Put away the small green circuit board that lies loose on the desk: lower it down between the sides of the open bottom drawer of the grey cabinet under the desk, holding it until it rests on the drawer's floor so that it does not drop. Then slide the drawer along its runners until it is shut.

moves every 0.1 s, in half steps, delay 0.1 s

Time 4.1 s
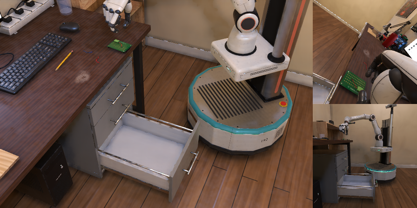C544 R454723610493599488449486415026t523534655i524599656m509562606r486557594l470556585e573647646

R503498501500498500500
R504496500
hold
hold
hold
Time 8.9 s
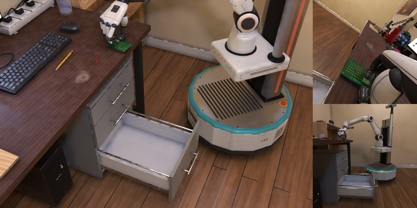C544 R448740610493599487449486415010t524544654i526588654m509562600r486557589l470556580e564652646

R503502503m500500496r500501496l500501497
R503494503i500495500m500500496r499501496l500501497
R503488501t500504499i501494499m500500496r499501496l500501497
R504480500t500504499i501494498m500500496r499501496l500501497
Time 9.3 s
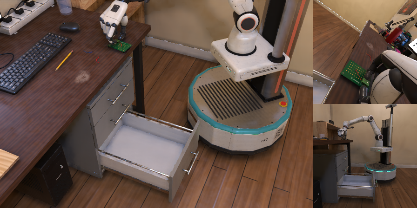C544 R448740610493599488449486415009t525544654i525587656m509562594r486558584l470558576e564652646

R511464502t500503499i501497499m500501497r500502498
R518452504m500501500r500502500l500500501
R518456504m500501503r500501502
R514466503
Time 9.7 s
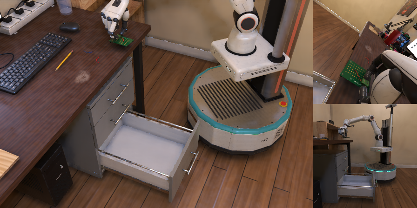C544 R451732610493599488449486415009t524544654i526586655m509563592r486559582l469558574e568650646

R508482504r500500502l501499502
hold
hold
hold
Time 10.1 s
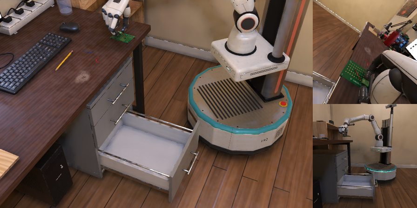C544 R452729611493599488449486415009t524544654i526586655m509563594r486559585l470557577e570649646

R518496485500506500500
R536494470501512497500m500499501
R556490449503520497500
R569490438504528494500
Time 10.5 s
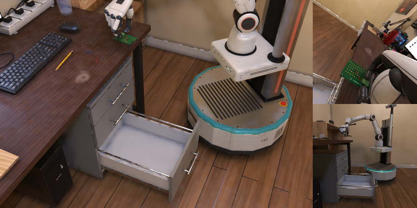C544 R458728605494599490442488420009t524544654i526586655m509562595r486559585l470557577e578645644

R580488427504532494500
R581488427507530495500
R576488431505528496500
R570488435504528494500
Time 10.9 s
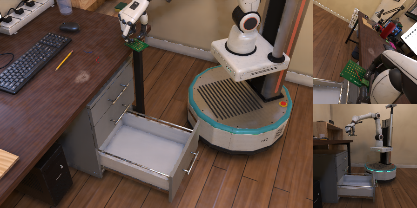C544 R473726591496600494426493433009t524544654i526586655m509562595r486559585l470557577e593640642

R565492441504526494500
R561498445504526494500
R555502447504526494500
R550514451504528492500
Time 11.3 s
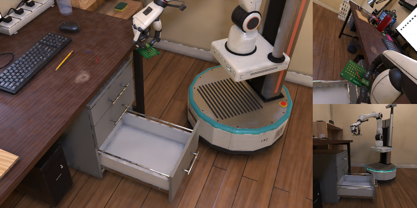C544 R487726579498600498413497450009t524544654i526586655m509562595r486559585l470557577e605639643

R543526456504530492500
R535550461503528497500
R527574464501526502500
R514596475501524502500
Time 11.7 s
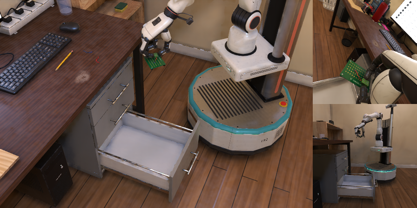C544 R496734569501600500405501470009t524544654i526586655m509562595r486559585l470557577e606639642

R498604490501522502500
R489606500499520503500
R484606502500518504500
R482608504500518504500
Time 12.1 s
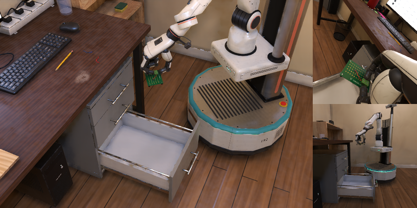C544 R495757566500600500401500485009t524544654i526586655m509562595r486559585l470557577e598640635

R482606504500518504500
R484604504500518504500
R482606504500520504500
R482606504500520504500
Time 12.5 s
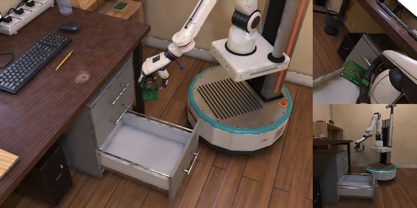C544 R491780566498600501400498498009t524544654i526586655m509562595r486559585l470557577e585645623

R481606505500520504500
R481604505500520506500
R482604504500518506500
R482604504500518504500
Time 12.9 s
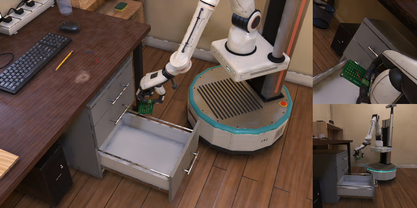C544 R487804567496600502401496513009t524544654i526586655m509562595r486559585l470557577e571656609

R482604504500520504500
R482606504500520506500
R484606504500520506500
R487606505500516504500
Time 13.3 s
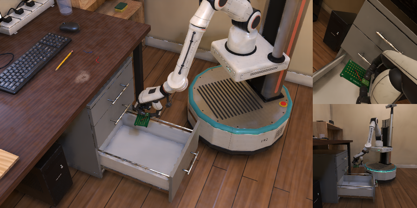C544 R484828567494600503404494526009t524544654i526586655m509562595r486559585l470557577e559673597

R489606504501512504500
R491606504
R493606505499504503500
R496608506
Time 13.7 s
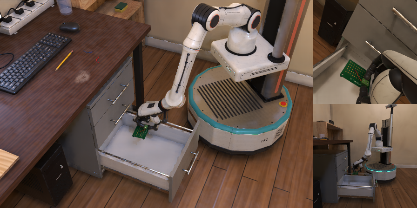C544 R482852567494600504406493533009t524544654i526586655m509562595r486559585l470557577e551693589

R497608503
R499606503
R499608503
R499608503499500503500
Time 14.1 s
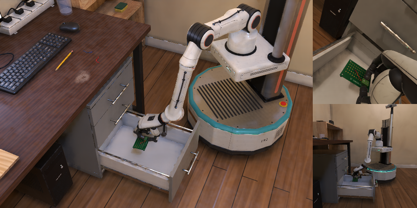C544 R481876567494600504406493533009t524544654i526586655m509562595r486559585l470557577e547715585

R499606503
R499596503
R500586504
R499564503
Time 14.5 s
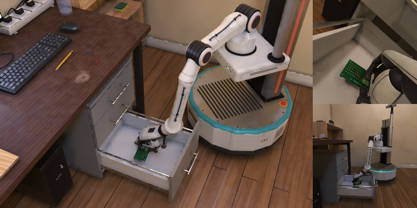C544 R482899567494600504406493533009t524544654i526586655m509562595r486559585l470557577e547738585

R497538503
R496520501
R499514503
R501514502
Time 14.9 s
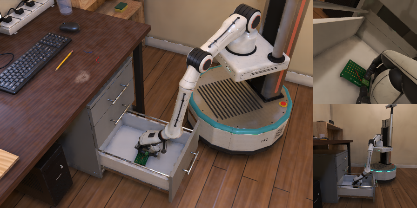C544 R481907568493600503406492533009t524544654i526586655m509562595r486559585l470557577e548750586

R498512501
R500508500
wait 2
Rt501502500i500498500
Rt500501500i500499500
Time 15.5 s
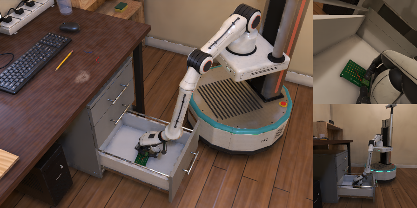C544 R481909567492600503406492533009t524544654i526586655m509562595r486559585l470557577e549753587

Rt500499500i500501500
Rt500498500i500502500
R501504502t500497500i500503500
Rt500497501i500503501
Rt500494501i499509502m500500502r500499502l500499502
Rt500493501i498513503m500500506r500499503l500498503
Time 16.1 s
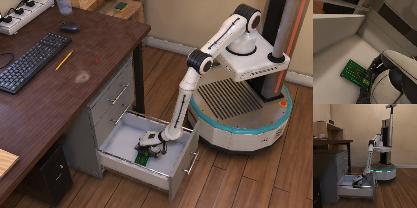C544 R481909567492600503406492533012t524541654i526587653m509562595r486559585l470557577e549753587

Rt500495500i497515503m500500507r499501504l501498504
Ri497513503m500500506r499501504l501499504
Ri497510503m500500504r500500503
Ri498507503m500500503r500500503l500500503
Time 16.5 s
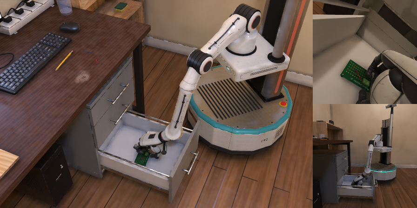C544 R481909567492600503406492533024t524535654i524599654m509562602r485559589l470555581e549753587

R501500504i498505504r500499502
R501484504r500499502
R501466504i499503503
R501448502i500497500r500499501
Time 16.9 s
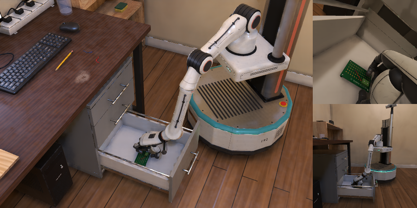C544 R481908567492600503406491533027t524534654i523605658m509562605r486558592l469555584e549751587

R502432499501502502500i501494498r500499501
R506414498501502504500i501494498
R507398497503502503500
R507390497503502503500
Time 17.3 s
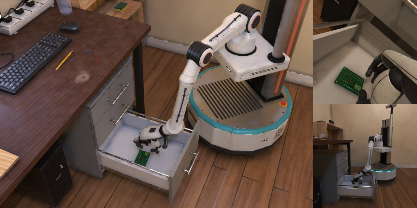C544 R482894567490599503406490534025t524535654i523600657m509562605r486557593l469555584e547737584

R507390497503502503500
R512392498504502505500
R517390494504502505500
R530398489504502505500
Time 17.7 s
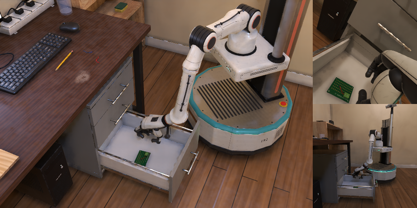C544 R483870566486599505407485535024t524535654i524599657m509562605r486557594l469555584e550714582

R544404481504502505500
R562416472504502505500
R577434465504502505500
R588454461504502505500
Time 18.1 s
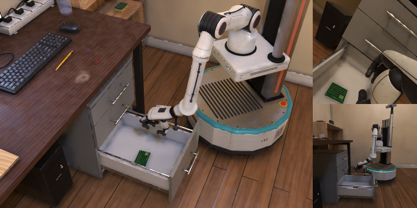C544 R493849562481598507409480535024t524535654i524599657m509562605r486557594l469555584e560696580

R595470458504502505500
R599486456506502504500
R601496456504502505500
R601500456503502503500
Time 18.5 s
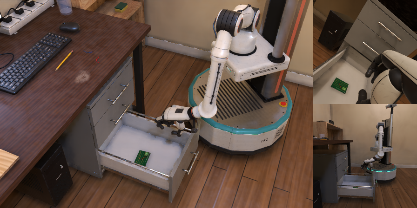C544 R515842552475596510411473536024t524535654i524599657m509562605r486557594l469555584e579692570

R603500455503502503500
R602500453503500503500
R602502453503500503500
R601508456503502503500
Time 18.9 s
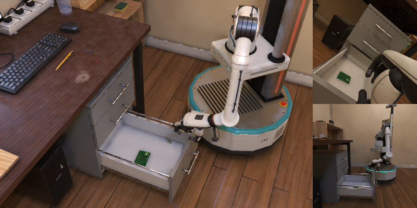C544 R534842543472595512412469536024t524535654i524599657m509562605r486557594l469555584e592694565

R599518456501502504500
R588542461501502504500
R573568466503502503500
R547592478503502503500
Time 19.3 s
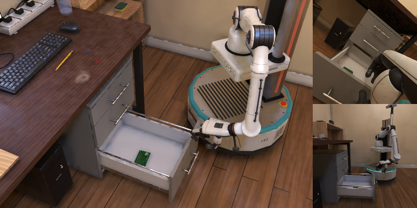C544 R555846534467594514414465537024t524535654i524599657m509562605r486557594l469555584e608704560

R526602488501500504500
R510610498501500504500
R499606503501500504500
R482594509499500503500
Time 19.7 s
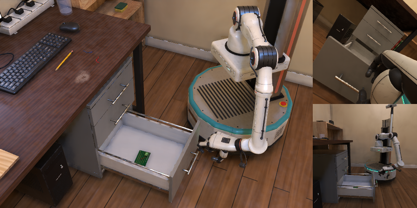C544 R561867531463591517417459538024t524535654i524599657m509562605r486557594l469555584e614729556

R471572513498500501500
R468544516
R471518515
R484504508
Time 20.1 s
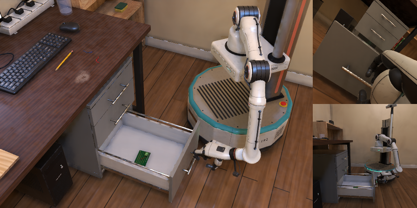C544 R556883534462590518418457538024t524535654i524599657m509562605r486557594l469555584e611746558

R495500504
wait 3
R500498500
hold
R498498501
hold
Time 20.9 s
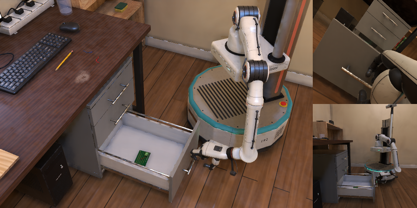C544 R554884534462591517417458538024t524535654i524599657m509562605r486557594l469555584e609746558

hold
R498498501
R489498506
R476500511
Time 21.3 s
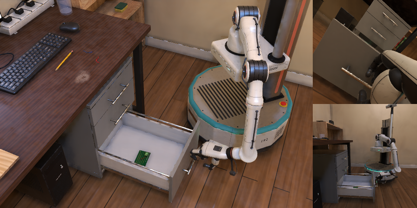C544 R553884535462591518417458538024t524535654i524599657m509562605r486557594l469555584e608745558

R471500513
R468498516
R461498521
R446498527500500500500
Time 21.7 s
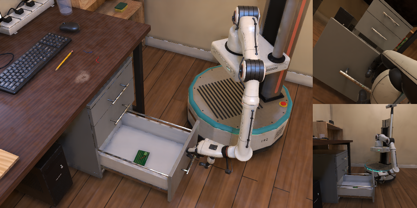C544 R547884537462591518417458538023t524535654i524597656m509562605r486557594l469555584e605745558

R430498535
R417498540i500503500
R411500542
R409498543i500504500
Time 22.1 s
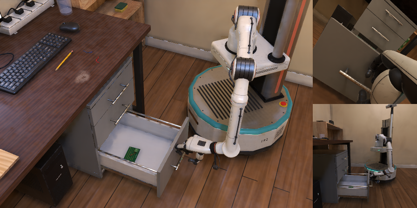C544 R531884545462591518417458537023t524535654i524597656m509562605r486557594l469555584e595743559

R408498545
R409498543
R409498543
R409498543i499502500
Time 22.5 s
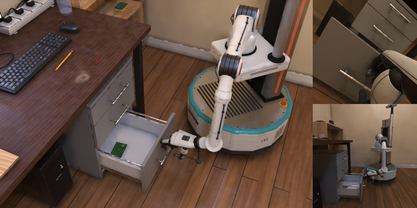C544 R511884554462591518417458537024t524535654i524599656m509562605r486557594l469555584e580742563

R409498543
R412498544
R412498544
R410498545
